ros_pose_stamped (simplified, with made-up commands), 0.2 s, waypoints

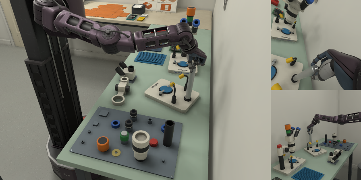R 683 -76 187, 0 0 -100, 70 71 0, 6, tips 2 24 105, 22 49 105, 5 37 59, -8 34 53, -18 34 48. Base. Camera 672 -918 651, -23 78 -59, 96 28 0
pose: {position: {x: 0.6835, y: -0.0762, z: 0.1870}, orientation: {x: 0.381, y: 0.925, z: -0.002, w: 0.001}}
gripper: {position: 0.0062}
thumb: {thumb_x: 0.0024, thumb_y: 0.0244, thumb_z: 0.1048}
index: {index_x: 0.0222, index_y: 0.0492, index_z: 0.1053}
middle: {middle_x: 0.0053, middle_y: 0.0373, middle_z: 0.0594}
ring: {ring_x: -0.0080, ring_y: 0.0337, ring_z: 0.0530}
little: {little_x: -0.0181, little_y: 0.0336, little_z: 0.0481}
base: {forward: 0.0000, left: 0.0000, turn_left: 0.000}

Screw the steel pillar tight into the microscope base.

pose: {position: {x: 0.6840, y: -0.0756, z: 0.1875}, orientation: {x: 0.381, y: 0.925, z: -0.002, w: 0.001}}
gripper: {position: 0.0000}
thumb: {thumb_x: 0.0166, thumb_y: 0.0365, thumb_z: 0.1007}
index: {index_x: 0.0153, index_y: 0.0400, index_z: 0.1015}
middle: {middle_x: 0.0053, middle_y: 0.0372, middle_z: 0.0589}
ring: {ring_x: -0.0080, ring_y: 0.0338, ring_z: 0.0524}
little: {little_x: -0.0178, little_y: 0.0336, little_z: 0.0478}
base: {forward: -0.0002, left: 0.0002, turn_left: 0.000}
